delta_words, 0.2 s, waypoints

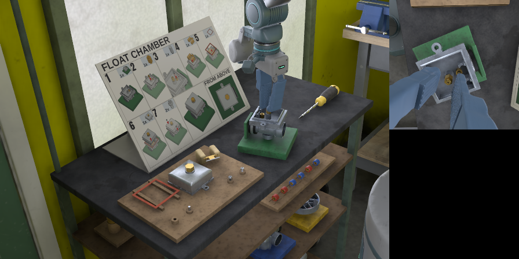R 145 624 1128, 1 100 0, -47 1 88, 21. Base. Camera 745, -3 52 85, 100 7 0

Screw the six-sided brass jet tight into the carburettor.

R left 3 down 1 near 3 ccw 30
